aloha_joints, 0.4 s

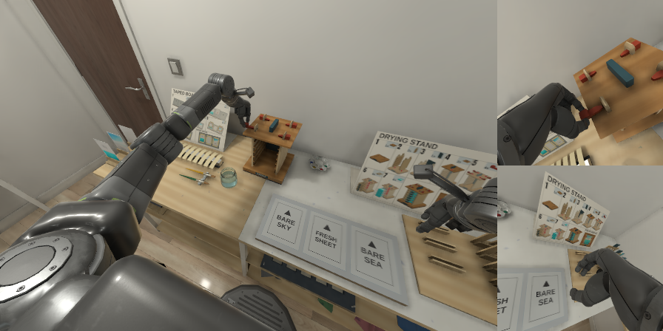R joints 110 66 -112 128 -123 86 -82, 417 -311 265, 0 0 -100, 83 -56 0, 34, tips 15 22 125, 23 71 125, 6 71 126, -10 40 66, -21 39 60. L joints 74 33 -50 51 62 -68 8, 679 308 258, -4 -12 -99, -100 7 3, 6, tips 17 -31 124, 17 -58 125, 7 -45 63, -11 -43 56, -22 -42 51. Torso joints 397. Base. Head 23 46. Camera 67 31 670, 64 27 -72, 39 -92 0
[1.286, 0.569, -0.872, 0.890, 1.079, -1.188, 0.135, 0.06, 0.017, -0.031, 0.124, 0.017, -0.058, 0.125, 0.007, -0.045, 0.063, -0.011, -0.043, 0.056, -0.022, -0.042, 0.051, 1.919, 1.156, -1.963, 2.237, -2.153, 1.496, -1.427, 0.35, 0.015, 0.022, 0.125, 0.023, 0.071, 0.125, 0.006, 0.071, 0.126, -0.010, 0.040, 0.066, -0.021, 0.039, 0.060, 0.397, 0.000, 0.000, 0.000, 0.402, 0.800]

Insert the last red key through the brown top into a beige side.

[1.272, 0.570, -0.873, 0.931, 1.065, -1.184, 0.172, 0.00, 0.019, -0.045, 0.119, 0.018, -0.043, 0.119, 0.007, -0.045, 0.063, -0.011, -0.043, 0.056, -0.022, -0.042, 0.051, 1.919, 1.155, -1.963, 2.237, -2.154, 1.496, -1.427, 0.36, 0.015, 0.022, 0.125, 0.023, 0.071, 0.125, 0.006, 0.072, 0.126, -0.010, 0.040, 0.065, -0.021, 0.039, 0.060, 0.397, 0.000, 0.000, 0.000, 0.402, 0.800]
